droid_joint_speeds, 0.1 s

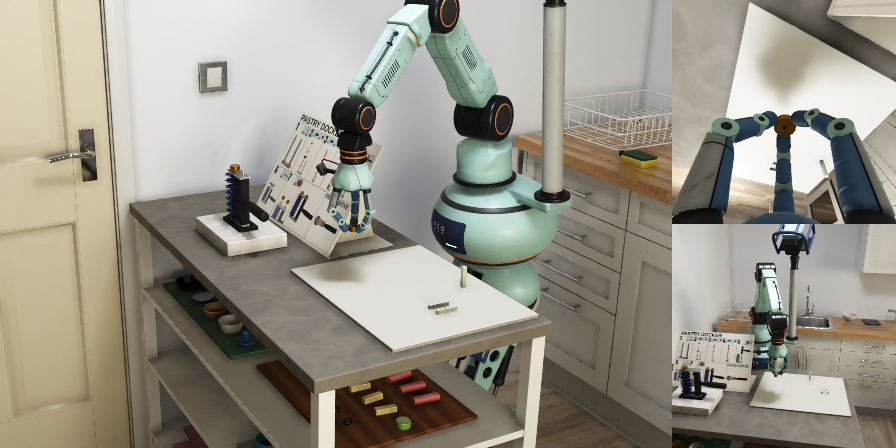R joints -21 29 97 -2 49 -150, 480 185 996, -1 0 -100, -99 13 1, 20, tips 0 -17 146, 16 9 146, -16 8 145. Torso joints 308. Base. Camera 1498 1942 1717, -46 -82 -33, -88 48 1

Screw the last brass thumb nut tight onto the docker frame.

[0.49, -0.11, 0.01, 0.14, 0.05, -0.23, 0.97, 0.000, 0.000, 0.000, 0.000, 0.000, 0.000, 0.000, 0.000, 0.000, 0.000, 0.000, 0.000, 0.00]
